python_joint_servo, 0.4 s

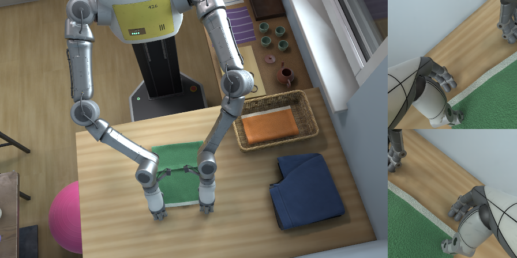R joints 58 23 -79 60 31 -47 72, 788 -86 18, -1 2 -100, 100 2 -1, 48, tips 13 18 134, 25 82 135, 6 82 135, -11 84 131. L joints 72 26 -111 60 42 -28 87, 798 100 19, 0 -2 -100, -99 14 0, 48, tips 13 -19 134, 25 -83 135, 7 -83 135, -11 -83 131. Torso joints 822. Base. Camera 1072 62 1534, -38 4 -92, 18 98 -4
right.servo_j([1.004, 0.400, -1.376, 1.055, 0.541, -0.818, 1.262])
right.gripper.move(0.048)
right.move_thumb(0.013, 0.018, 0.134)
right.move_index(0.025, 0.082, 0.135)
right.move_middle(0.006, 0.082, 0.135)
right.move_ring(-0.011, 0.084, 0.131)
left.servo_j([1.252, 0.453, -1.936, 1.053, 0.735, -0.483, 1.514])
left.gripper.move(0.048)
left.move_thumb(0.013, -0.019, 0.134)
left.move_index(0.025, -0.083, 0.135)
left.move_middle(0.007, -0.083, 0.135)
left.move_ring(-0.011, -0.083, 0.131)
torso.move(0.822)
base.move(0.000, 0.000, 0.000)

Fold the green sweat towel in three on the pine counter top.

right.servo_j([1.001, 0.390, -1.377, 1.033, 0.542, -0.806, 1.257])
right.gripper.move(0.047)
right.move_thumb(0.013, 0.019, 0.134)
left.servo_j([1.247, 0.446, -1.937, 1.039, 0.740, -0.478, 1.508])
left.move_thumb(0.014, -0.019, 0.134)
base.move(0.000, 0.000, -0.001)
